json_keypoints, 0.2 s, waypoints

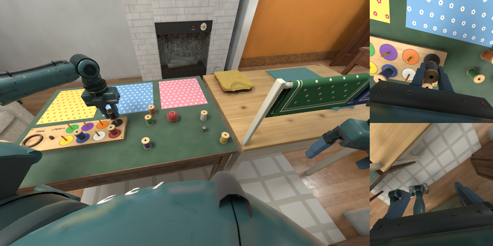R 369 -326 917, 0 0 -100, 0 -100 0, 110. L 414 421 847, -1 0 -100, 42 -91 0, 29. Base. Head 15 48. Camera 105 20 1242, 65 17 -74, 26 -97 0
{"right": {"points": [369.0, -326.3, 1036.7, 369.0, -261.3, 916.8, 369.1, -391.3, 916.7]}, "left": {"points": [414.2, 421.0, 966.5, 423.8, 398.9, 846.4, 403.3, 443.3, 846.6]}, "base": [0.0, 0.0, 0.000], "head": [0.261, 0.839]}

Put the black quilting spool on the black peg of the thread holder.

{"right": {"points": [369.0, -326.4, 1036.7, 368.9, -261.4, 916.7, 369.0, -391.4, 916.7]}, "left": {"points": [415.1, 420.3, 963.5, 424.4, 399.5, 843.5, 405.1, 441.3, 843.6]}}
